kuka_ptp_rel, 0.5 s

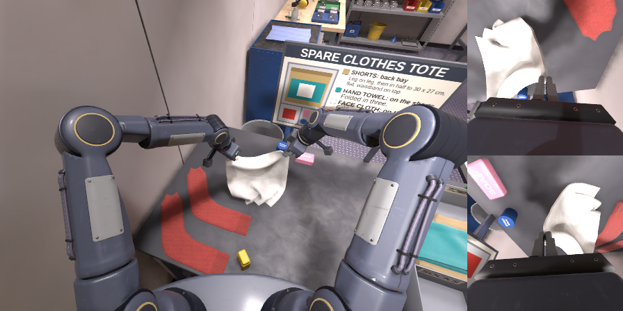R joints 5 43 -2 81 2 42 -71, 602 -211 170, 24 30 -92, -87 49 -7, 4. L joints -1 52 28 86 -58 42 19, 586 14 170, 33 -19 -92, 59 80 5, 4. Torso joints 573. Base. Head 0 49. Camera 52 0 785, 66 0 -75, 0 -100 0

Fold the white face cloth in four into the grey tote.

R: PTP_REL {A1 5.88, A2 -9.01, A3 4.81, A4 1.94, A5 6.23, A6 6.86, A7 -11.95}
R: GRIP(5.8)
L: PTP_REL {A1 1.04, A2 -7.20, A3 5.64, A4 2.25, A5 4.54, A6 1.94, A7 -2.69}
L: GRIP(0.0)
SET_torso({t1 -1.8})
